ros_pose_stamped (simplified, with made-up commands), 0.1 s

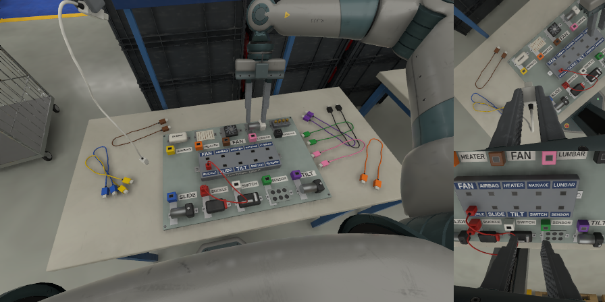R 495 -178 217, -46 8 -88, -17 -98 0, 36. L 505 131 535, 18 -12 -98, -55 -84 0, 19. Base. Head -11 57. Camera 124 -14 645, 53 -10 -84, -19 -98 0
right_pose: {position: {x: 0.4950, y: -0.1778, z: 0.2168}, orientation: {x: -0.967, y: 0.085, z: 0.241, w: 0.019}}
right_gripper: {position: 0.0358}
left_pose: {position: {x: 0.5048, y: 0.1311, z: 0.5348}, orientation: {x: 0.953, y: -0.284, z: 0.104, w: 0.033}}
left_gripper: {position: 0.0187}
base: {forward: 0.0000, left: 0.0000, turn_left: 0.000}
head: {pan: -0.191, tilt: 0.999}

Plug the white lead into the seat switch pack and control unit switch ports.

right_pose: {position: {x: 0.5025, y: -0.1248, z: 0.2129}, orientation: {x: -0.965, y: 0.093, z: 0.245, w: 0.022}}
right_gripper: {position: 0.0398}
left_pose: {position: {x: 0.5140, y: 0.1090, z: 0.5352}, orientation: {x: 0.964, y: -0.256, z: 0.073, w: 0.020}}
left_gripper: {position: 0.0000}
base: {forward: 0.0000, left: 0.0001, turn_left: 0.000}
